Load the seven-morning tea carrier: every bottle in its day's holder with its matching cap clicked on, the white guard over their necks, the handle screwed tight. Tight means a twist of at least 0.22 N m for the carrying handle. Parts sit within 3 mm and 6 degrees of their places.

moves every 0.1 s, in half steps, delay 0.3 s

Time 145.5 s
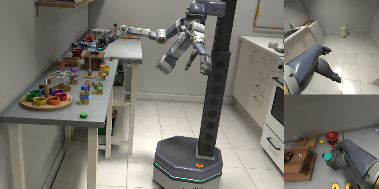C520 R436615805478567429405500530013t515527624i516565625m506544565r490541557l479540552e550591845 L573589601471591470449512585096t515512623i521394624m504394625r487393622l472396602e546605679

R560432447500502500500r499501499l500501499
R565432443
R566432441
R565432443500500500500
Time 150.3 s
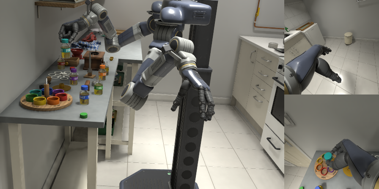C520 R418566610490567427401500513013t516527624i515565625m506545563r490543556l478542551e467584703 L546589469479591465432512572096t515512623i521394624m504394625r487393622l472396602e504605540

hold
hold
hold
hold
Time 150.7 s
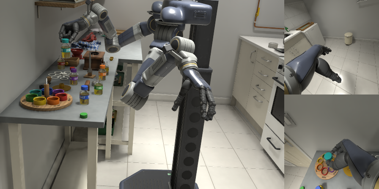C520 R419566610490567426401500513013t516527624i515565626m506545563r490543556l478542551e467583702 L546589469478591464432512572096t515512623i521394624m504394625r487393622l472396602e504605539

R502498504
hold
hold
R502490501
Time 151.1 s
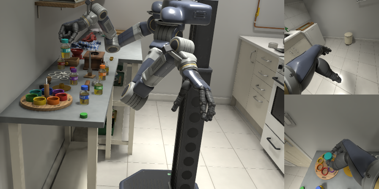C520 R419566609490567426401500513013t516527624i515565626m506545563r490543556l478542551e466583702 L546589468478591465432512572096t515512623i521394624m504394625r487393622l472396602e504605539

R502480501
R487496495
R466528483
R450554474
R445566471500502500500e505520482
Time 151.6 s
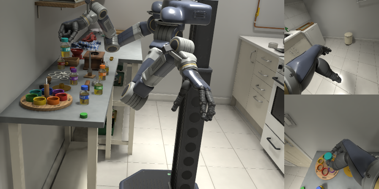C520 R418564609490567426401500513013t516527624i515565626m506545563r490543556l478542551e466582701 L546589468478591465432512572096t515512623i521394624m504394625r487393622l472396602e504605539

R445570471e505518480
R445570471t501520494i504478492e504516477
R445570471499502502500e503512474
R445568471
